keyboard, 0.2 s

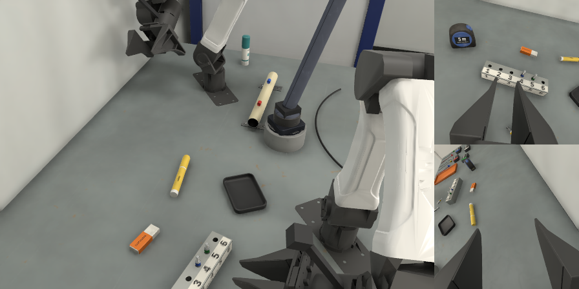R -187 444 922, -25 44 -86, -89 25 38, 75. L 39 474 311, -82 46 33, 36 -2 93, 26. Camera 613, 0 63 78, 100 0 0

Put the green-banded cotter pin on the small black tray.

L> a3 f1 w4 k6 e6
